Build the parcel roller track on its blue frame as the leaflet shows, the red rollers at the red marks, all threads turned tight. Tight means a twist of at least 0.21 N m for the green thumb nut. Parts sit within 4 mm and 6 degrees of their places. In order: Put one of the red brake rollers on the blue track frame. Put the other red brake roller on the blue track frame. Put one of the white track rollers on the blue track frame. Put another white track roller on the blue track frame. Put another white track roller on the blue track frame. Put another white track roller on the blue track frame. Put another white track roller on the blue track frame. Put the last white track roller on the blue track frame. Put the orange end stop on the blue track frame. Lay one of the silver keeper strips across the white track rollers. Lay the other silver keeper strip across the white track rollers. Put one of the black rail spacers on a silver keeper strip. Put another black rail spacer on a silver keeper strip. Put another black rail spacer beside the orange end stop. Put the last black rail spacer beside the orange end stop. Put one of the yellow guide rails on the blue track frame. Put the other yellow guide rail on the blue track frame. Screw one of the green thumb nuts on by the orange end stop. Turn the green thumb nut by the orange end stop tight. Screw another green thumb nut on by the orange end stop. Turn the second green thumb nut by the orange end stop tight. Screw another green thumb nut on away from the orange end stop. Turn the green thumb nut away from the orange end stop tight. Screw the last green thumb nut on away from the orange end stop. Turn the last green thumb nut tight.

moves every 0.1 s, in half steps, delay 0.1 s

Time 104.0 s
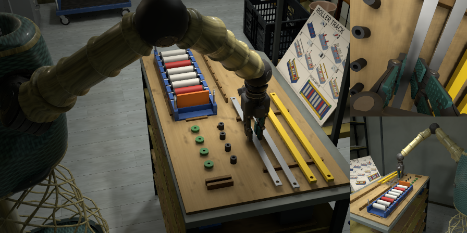C537 R553739538500600498598500520019e487604471

R474436532
R456440551
R442448567e474462527
R436454574
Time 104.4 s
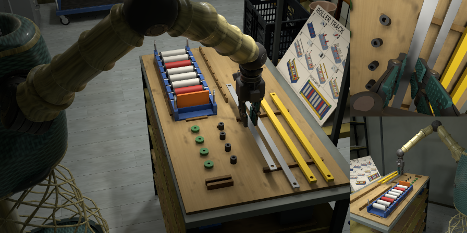C537 R548727545500600499598500520019e483598474

R431464578
R430468581
R429472583501500502500
R428476581e483476550
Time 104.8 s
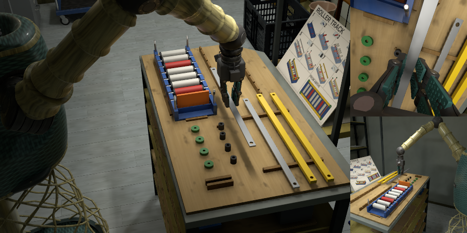C537 R532718563500600498598500520019e476588486

R428478581e483478551
R429480583e482478554
R429482583
R429484583
